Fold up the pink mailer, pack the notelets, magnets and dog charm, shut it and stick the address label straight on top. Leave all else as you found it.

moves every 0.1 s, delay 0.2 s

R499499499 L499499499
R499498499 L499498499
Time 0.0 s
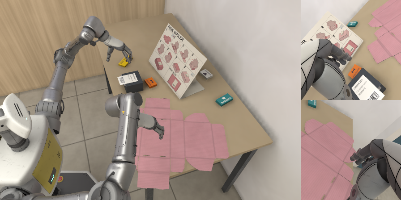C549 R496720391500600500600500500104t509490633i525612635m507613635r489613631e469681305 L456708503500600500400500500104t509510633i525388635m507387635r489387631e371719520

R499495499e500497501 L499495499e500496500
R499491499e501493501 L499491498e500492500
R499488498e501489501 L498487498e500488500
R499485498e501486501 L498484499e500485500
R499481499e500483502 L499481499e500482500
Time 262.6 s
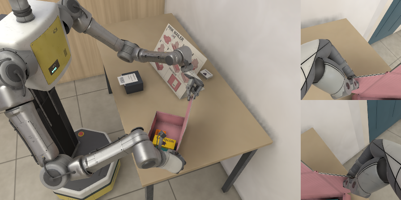C549 R528724367518571568578531446000t517543633i518555635m507549567r489546560e414707340 L553725445476571434405468501000t517459633i518447635m507452568r489455561e467707521

R490499509501524500500t505538478 L487499498499476500500t504462479
R490500511501523500500t505538478 L486500497499478501500t504462479
R490500513501521500500t505538478 L485500495499479501500t504462479e485511487
R491500516502521500500t505538479 L484500493499479501500t504462479e491506496
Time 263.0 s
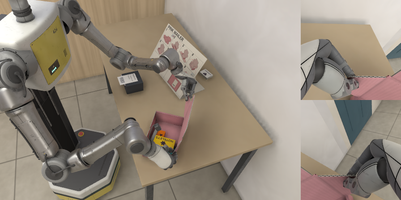C549 R524724369545570556550532419000t517543633i518556635m507549567r489546560e408718353 L549724446504570429413468463000t517459633i519447635m507452568r488453560e454718514

R492501518502522500500t504538479 L483501490498478501500t504462479e495504497
R493501520502520500500t504538479 L484502488498480500500t504462479e498502496
R495502520502514500500t504538478 L485503487498486500500t504462479e501500497
R498502519502510499500t504538478e505501513 L487503485498490501500t504462479e503498497
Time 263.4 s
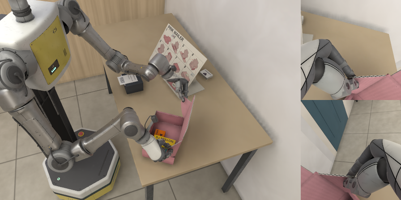C549 R521724373559569542526533409000t517543633i518556635m507549567r489546560e408723364 L544724444524569432427466440000t517459633i519447635m507452568r488453560e450720513

R500503519502509499500t504539478e506499506 L489503483498492501500t504462479e505497495
R503503520503508499500t504538478e508499508 L491503481498493501500t504461479e507496494
R505503521503507499500t504538479i509459473e510498507 L493503480497493501500t504462479e507496490
R507502521503504499500t504537479e510496502 L495503479497495501500t504463480e505497488
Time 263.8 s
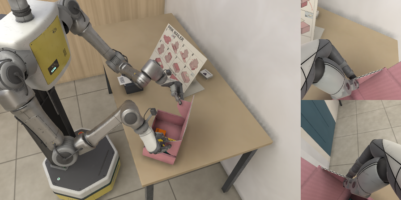C549 R521724380568567531508535407000t517543633i518558636m507549567r489546560e410725371 L539724439537567436439465428000t517459633i518445635m507452568r488453560e451720512

R507503518t504536480i510456472e510495498 L497503480t505462479e506496491
R507502515t505538478e507496497 L498503483498502501500t505462479e506496495
Rt504536479e504498499 L498502487t505462479e503497498
R503502510t504535479 Lt505464480
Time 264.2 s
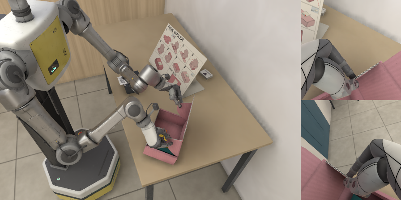C549 R522724384570567526501535406000t518546632i517562636m507549567r489546560e413723371 L538724435543566439445465424000t517457632i517442636m507452568r488453560e453719509

Rt504535479 Lt504464480
Rt504535479 Lt504464480
R502502509t504535479 L497503492t504464480
R499502510t504535480 L495503493497505501500t504464480
R496503510t505534480 L492503494t504464480
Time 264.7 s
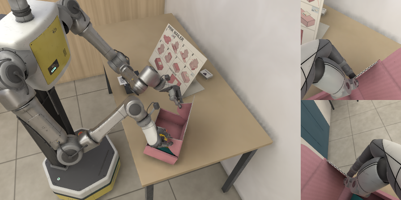C549 R523724384570567525501534406000t518547632i517564637m507549567r489546560e414723371 L538724434543567439446466423000t517457632i517440636m507452568r488453560e454718509

R494503511t505534480 L490503494497506501500t504464479
R493503511t505534479 L489503494t504463479
R493503511503495500500t505535479 L488504495497506502500t505463479
R493505511t504535479 L488506495497506501500t504463479
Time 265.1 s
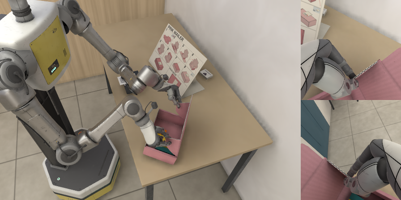C549 R520724385570567525501534406000t518547632i517565637m507549567r489546560e412724372 L536724435543567439445466424000t517457632i517440636m507452568r488453560e452719510

R492507511503495499500t505535479e489504497 L488509495497506501500t505463479
R491509511503494499500t504534480 L487511496497506501500t505463479
R490511511503494499500t504534480 L486512496498506501500t505463479
R490512510503494499500t504534480 L486513497498506501500t505464479i510547471e491505512
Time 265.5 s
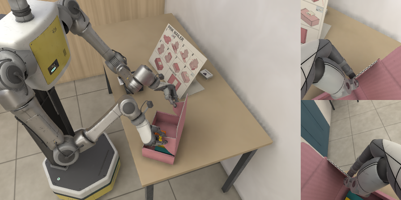C549 R516725387570566525502533406000t518547632i517565637m507549567r489546560e408725371 L532725436542566438443467425000t517457632i517440636m507452568r488453560e449721513

R490513509502495499500t504534480 L487514498498506501500t505464480
R491513508502495499500t504534480 L489515499498506501500t504464480
R491514508502495500500t504534480 L490516499498505501500t505464480
R491515506502495500500t504534480 L491516499498505501500t505464480
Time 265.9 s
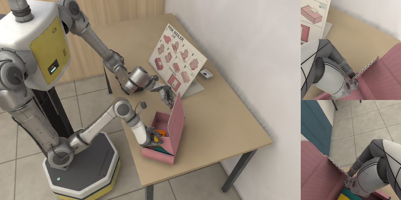C549 R511728388571565526506532405000t518547632i517566637m507549567r489546560e402728371 L527729438542565437440468427000t517457632i518439637m507452568r488453560e445723517

R492516505502494500500t504534480 L491516500498506501500t505464480
R492516505502495500500t504534480e484502492 L492517501498506501500t505464480
R493517504502495499500t504534480 L493517501498505501500t505464480
R494517502t504534480 L495517501499505501500t505464480
